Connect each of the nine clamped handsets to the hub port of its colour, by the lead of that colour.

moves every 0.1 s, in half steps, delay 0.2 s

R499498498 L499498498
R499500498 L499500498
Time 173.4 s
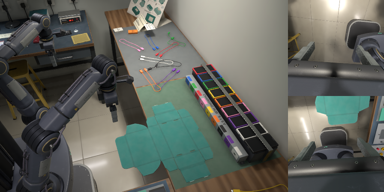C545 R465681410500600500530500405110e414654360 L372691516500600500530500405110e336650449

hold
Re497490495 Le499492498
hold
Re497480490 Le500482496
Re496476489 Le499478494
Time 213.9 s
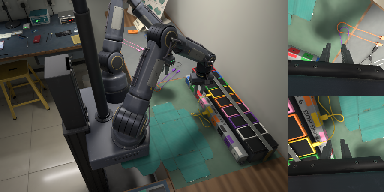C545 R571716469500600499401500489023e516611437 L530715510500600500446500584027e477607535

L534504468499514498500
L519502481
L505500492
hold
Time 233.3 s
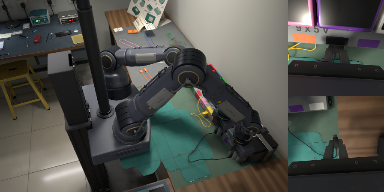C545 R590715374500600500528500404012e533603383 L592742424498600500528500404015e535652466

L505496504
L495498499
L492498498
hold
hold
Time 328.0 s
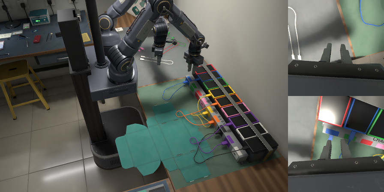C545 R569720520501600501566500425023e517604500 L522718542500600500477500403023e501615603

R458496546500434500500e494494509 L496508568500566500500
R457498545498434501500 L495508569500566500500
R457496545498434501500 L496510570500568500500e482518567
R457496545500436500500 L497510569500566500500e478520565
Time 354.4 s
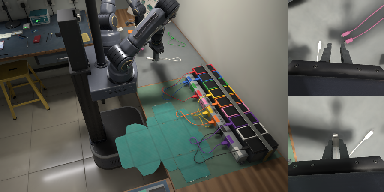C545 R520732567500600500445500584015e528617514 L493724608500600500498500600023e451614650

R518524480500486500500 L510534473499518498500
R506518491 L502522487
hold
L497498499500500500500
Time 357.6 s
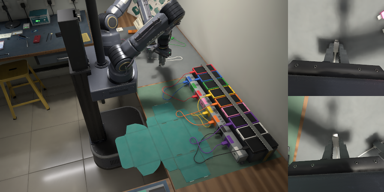C545 R528732559500600500427500569015e532618504 L510748594500600500507500600012e489642652

R499406498
R499402498500502500500 L499496498
R499406498500512500500 L499472498e486484504
R500418500500524500500 L500442500e471460501
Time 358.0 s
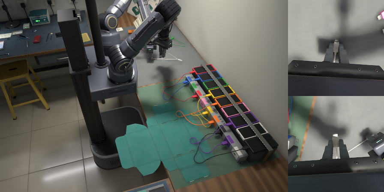C545 R529713559500600500427500569015e524610495 L510748594500600500507500600012e489642652

R500438500500538500500 L500408500e450434495
R503454498500550500500 L500382500e433416489
R505468497498554501500 L499372498e422418486
R508472498500554500500 L499376498500498500500e422426484
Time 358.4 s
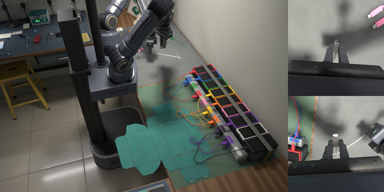C545 R529699559500600500448500585015e517604491 L510730594500600500507500600012e478629651

R512474497500556500500 L499386498500482500500e428436478
R520476498500556500500 L499408498500464500500e441446472
R524484497500554500500 L499438498500446500500
R527490495500554500500 L501460497500434500500
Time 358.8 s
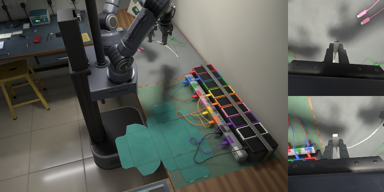C545 R531694559500600500481500598015e514602490 L510709594500600500498500600012e466617648

R527494495500554500500 L501472497500428500500
R527496495499554498500 L501476497500428500500
R527498495499554498500 L499476498500430500500
R527498495502556499500 L499476498500430500500
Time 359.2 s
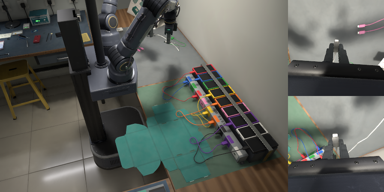C545 R537692558500600500521500598015e513601491 L510701594500600500452500588012e459609642

R527498495502556499500 L501476497500428500500
R529498494500554500500 L502478496500430500500
R530500496500554500500 L506480494500428500500
R528500497500556500500 L509482492500428500500
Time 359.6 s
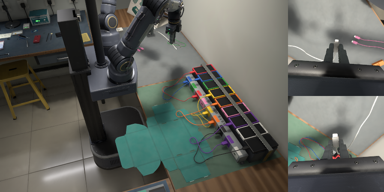C545 R544692558500600500558500582015e513601492 L511696594500600500415500553012e454604636

R527498495500556500500 L510486489500428500500
R527498495500554500500 L511490487500430500500e516500495
R527498495500554500500 L514492485500430500500
R528498497499554498500 L515496486500428500500
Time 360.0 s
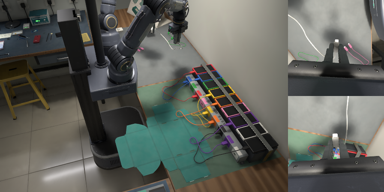C545 R551692557500600500588500548015e514602495 L513693592500600500400500497012e455601632

R529500494499556498500 L517498485500428500500
R526500493500554500500 L517498485500430500500
R527498495502556499500 L516498483500428500500
R528498497500554500500 L514498485500428500500
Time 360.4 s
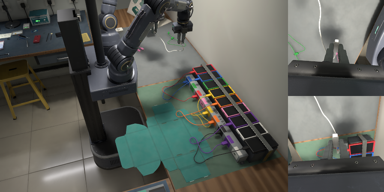C545 R556692556500600500599500514015e514602497 L516692589500600500412500453012e458601631

R528498497500554500500 L514498485500428500500
R529500494500556500500 L515500486500428500500
R529498494500556500500 L517500485500428500500
R530498496500554500500 L515498486500428500500
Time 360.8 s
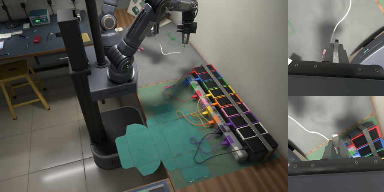C545 R563692556500600500597500474015e515603500 L520692586500600500447500415012e462601628

R537500496499544498500 L515498486500428500500
R543500493499534498500 L515498486500428500500e520502490
R540498492502520499500 L516500483500430500500e520504490
R532498495 L516500483500428500500e520502486
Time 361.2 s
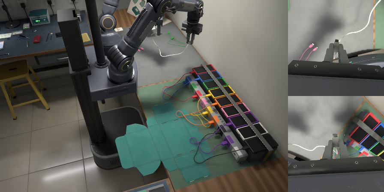C545 R570692555500600499581500442015e517605504 L524692583500600500497500400012e466600625

R517500497500502500500 L516498483502430499500e517500482
L518498484502428499500
L521500480500430500500
L526498477499438498500
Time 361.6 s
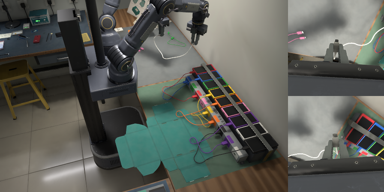C545 R576692554500600500577500436015e520607505 L527692580500600500547500412012e470600622

L530498472499458498500
L530500472500480500500
L519500481500494500500
L508498493
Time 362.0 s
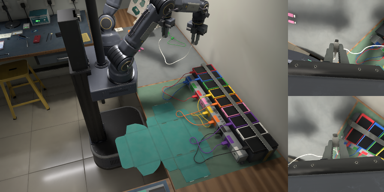C545 R576692554500600500577500436015e520607505 L534692575500600500577500436012e477601617

hold
hold
hold
hold
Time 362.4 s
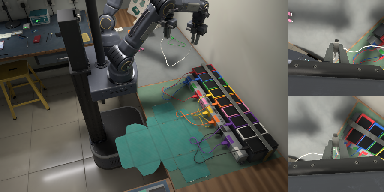C545 R576692554500600500577500436015e520607505 L535692574500600500577500436012e478602616

R498498501 L497500502500498500500
hold
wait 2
B501499500
B502495496
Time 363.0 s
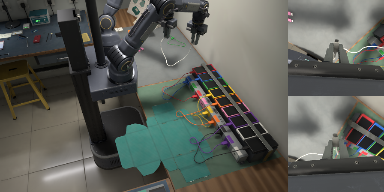C545 R576692554500600500577500436015e520607505 L535692574500600500577500437012e477602616

B504487487
B507476477
R500500493 B510466469
B512457461
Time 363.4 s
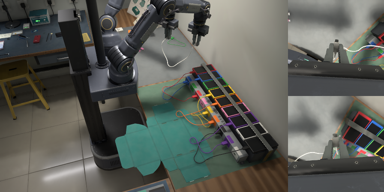C545 R579692548500600499576499435015e521607502 L538692569500600499576500435012e480602614

B513449454
B514443447
B515438442
B516435439
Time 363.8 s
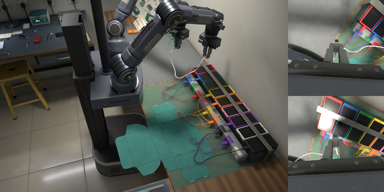C545 R590692508500600500565500424015e527607469 L553692534500600500566500425012e503602585

B517433438
B516432438
B516434440
B515437442
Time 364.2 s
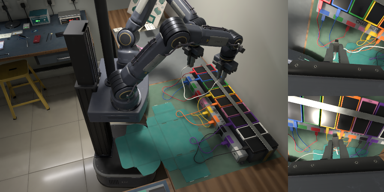C545 R596693462500600500553500415015e527607439 L563693494500600500553500415012e519602557

B515442446
B513448451
B511456459
B510463465
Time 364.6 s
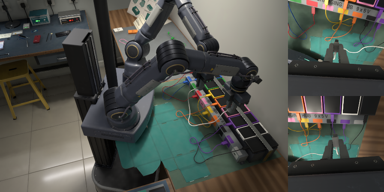C545 R593692413500600500538500407015e522607401 L567692450500600500538500408012e535602519

B508472474
B505483484
B502493493
hold
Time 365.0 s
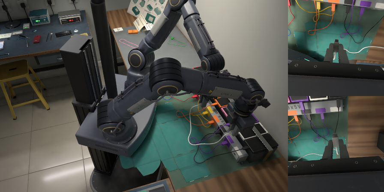C545 R589693387500600500529500404015e515607379 L566692426500600500529500404012e540602495

hold
hold
hold
hold
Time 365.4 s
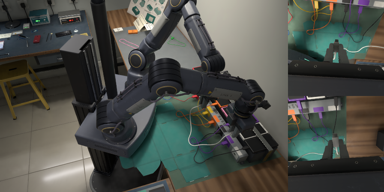C545 R588692386500600500528500404015e515607377 L565692426500600500529500404012e541602493

hold
hold
R508520498 L497510502
R519544493 L498522504
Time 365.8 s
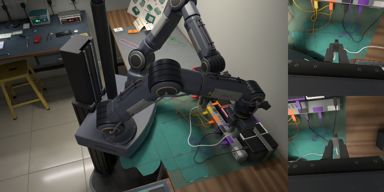C545 R588692386500600500528500404015e515607377 L565692425500600500529500404012e541602492

R526572477 L498538504
R527590467 L496550505
R522606470 L494560506
R515610486501500497500 L496560505
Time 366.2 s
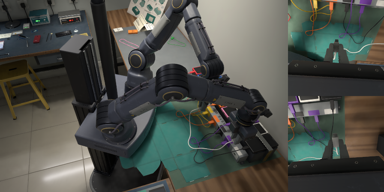C545 R594706382499600500528500404015e523615375 L565700426500600500529500404012e543603491

R510616497 L496556505
R503612505 L497544502
R498602524 L497532502
R499578540 L497520502
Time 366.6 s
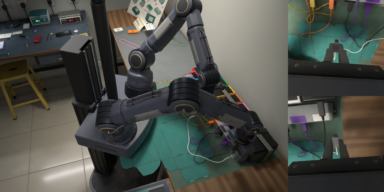C545 R596728380500600500529500404015e530623374 L565711427500600500529500404012e546606488

R499548549 L498510504
R500516542 L498502501
R500502528
hold
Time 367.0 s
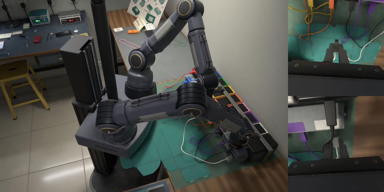C545 R596742388501600500528500404015e537632378 L565715427500600500529500404012e548607486

R498498501
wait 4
R496498500
hold
hold
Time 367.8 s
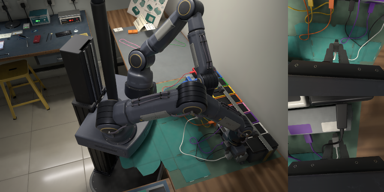C545 R596742390501600500528500404015e537632380 L565715427500600500529500404012e548607486

hold
R507498503
R513498506
R516498507
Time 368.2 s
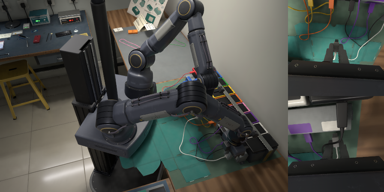C545 R596742390501600500528500404015e537632380 L565715427500600500529500404012e548607486

R515496505
R515496505
R519494508
R524492509
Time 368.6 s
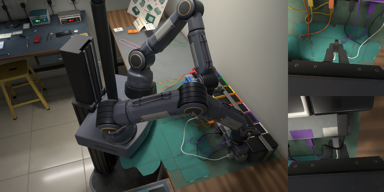C545 R599742391500600500528500404015e539634381 L565715427500600500529500404012e548607486

R528492511
R527492510
hold
hold
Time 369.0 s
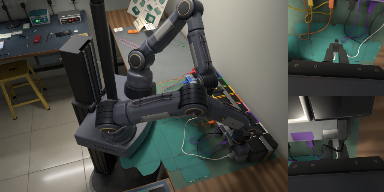C545 R600742391497600499528500404015e540636382 L564715426500600500529500404012e548607486

hold
hold
R525492511
R528492511
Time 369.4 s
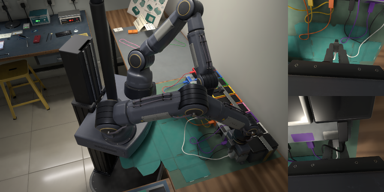C545 R600742391497600499528500404015e540637382 L564715427500600500529500404012e548607486

hold
hold
hold
R517492509
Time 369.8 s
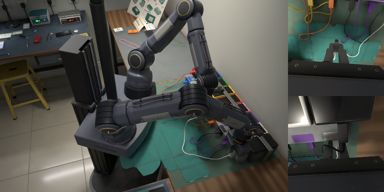C545 R601742391497600499528500404015e541637382 L564715426500600500529500404012e549607486

R508494505
R499496503502500492500
R493498500
R491498501
hold
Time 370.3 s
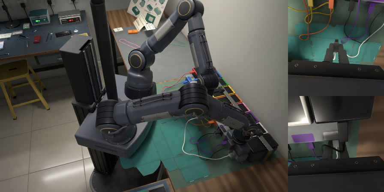C545 R601742391500600500528500404015e539635382 L565715427500600500529500404012e548607486

hold
R497498499500500500500 B500500500
hold
hold
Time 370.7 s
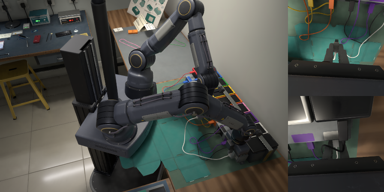C545 R601742391502600500528500404015e539634381 L565715427500600500529500404012e548607486

hold
R497498499500500500511
hold
hold
R498498501
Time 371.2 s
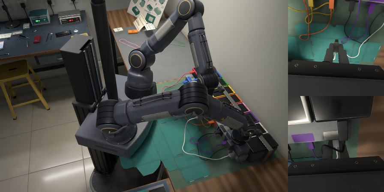C545 R601742391501600500528500404025e539634381 L565715427500600500529500404012e548607486

R497496502
R494478501
R491452496
R482422483
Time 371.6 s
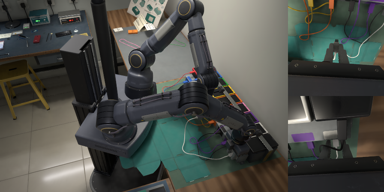C545 R600741391501600500528500404026e538633381 L565715427500600500529500404012e548607486

R473400467
R456408447499500503500 L515500491
R441430426 L538502477
R432454410 L570508460501500497500
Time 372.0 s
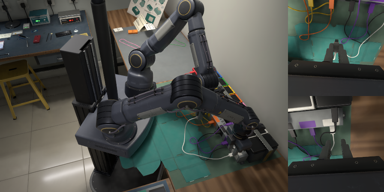C545 R595723385501600500528500404026e529621377 L566715426500600500529500404012e549608485

R431472413 L590510448
R442486427 L601514439501502497500
R458494450 L603518438
R478498476 L595530448500500496500e544572450
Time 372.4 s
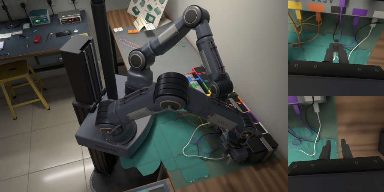C545 R582716367501600500528500404026e517612367 L584717416500600500529500404012e557617477

R490498492 L587540459
L566544479
R498498501 L545538496
L521522504
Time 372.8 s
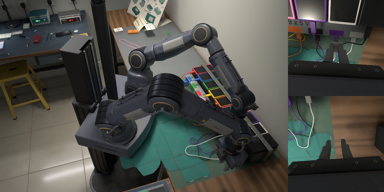C545 R579716364500600500528500404026e515611366 L600724407502600501529500404012e564628469

L505508504
hold
hold
hold
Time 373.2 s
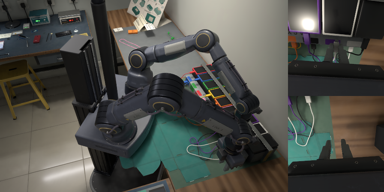C545 R579716364500600500528500404026e515611366 L604728407502600500529500404012e566634467

hold
hold
L498496501
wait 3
L505498504
L513498506
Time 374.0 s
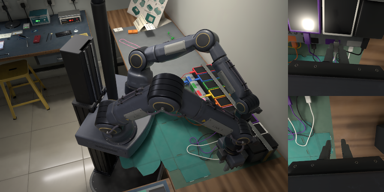C545 R579716364500600500528500404026e515611366 L604728407502600500529500404012e566633467

L516498507
L513498506
L513498506
L517498509
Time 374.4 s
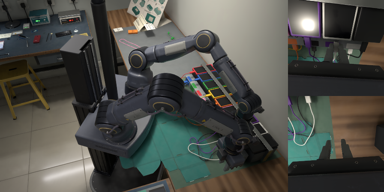C545 R579716364500600500528500404026e515611366 L607728408502600500528500404012e567635467

L523496512
L529496513
hold
hold
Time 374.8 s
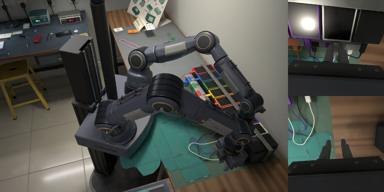C545 R579716364500600500528500404026e515611366 L608728408500600500528500404012e568636467

hold
hold
L506498506
L493500500
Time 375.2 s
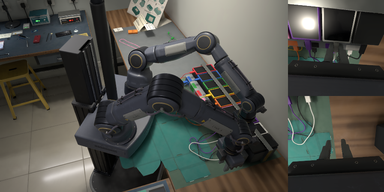C545 R579716364500600500528500404026e515612366 L608728408499600500528500404012e568637467

L490500499
L488500500
hold
hold
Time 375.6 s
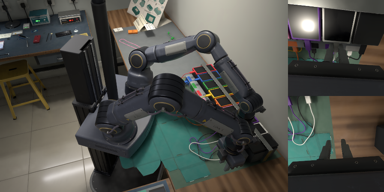C545 R579716364500600500528500404026e515612366 L609728408503600500528499404012e567635467

L497498502500500500500
hold
hold
L496498500
L498498501500500500500
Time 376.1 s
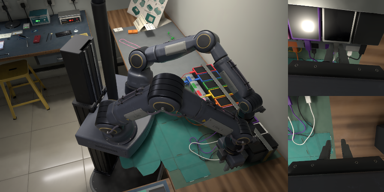C545 R579716364500600500528500404026e515611366 L609728408503600500528499404012e567635467

hold
hold
hold
L498498501500500500511
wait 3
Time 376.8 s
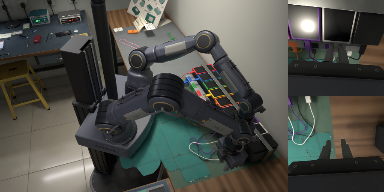C545 R579716364500600500528500404026e515611366 L609728408503600500528499404014e567635467

R494498506500502500500 L497494502
R480498517500508500500 L491472505501500502500
R462498530500516500500 L485450518501498502500
R442498544500526500500 L479450557499492503500
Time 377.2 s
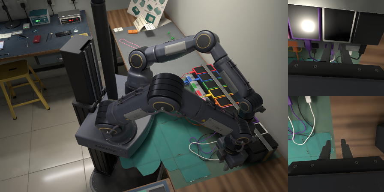C545 R577716365500600500526500403026e514610366 L608726409503600501528500404023e566633467

R436498553500530500500 L472462596499486503500
R445498545500522500500 L470474614499486503500
R461498533500514500500 L472482608499486503500
R480498514 L479490581499490503500
